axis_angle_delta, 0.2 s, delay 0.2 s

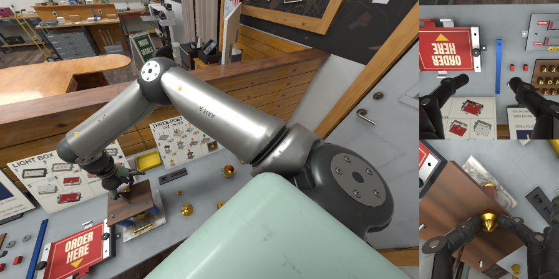R 523 75 195, 0 0 -100, 57 -82 0, 19, tips 0 -20 144, 23 86 141, 0 17 146, -23 85 142. L 514 500 262, 0 0 -100, 33 94 0, 55, tips 0 37 145, 23 -102 129, 0 -36 147, -23 -103 129. Base. Camera 117 -46 787, 51 -42 -75, -63 -77 0

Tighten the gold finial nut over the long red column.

right position: 0.0 -0.1 0.0; rotation: -0.03 0.04 1.00 1.5; gripper: 0.4; thumb: 0.0 3.1 -1.6; index: 0.0 0.1 0.0; middle: 0.0 -4.2 -2.7; ring: 0.0 -0.6 0.3
left position: 0.0 0.0 0.0; gripper: 5.6; thumb: 0.0 0.0 0.0; index: 0.0 0.1 0.0; middle: 0.0 0.0 0.0; ring: 0.0 0.1 0.0
base: 0.0 0.0 0.0
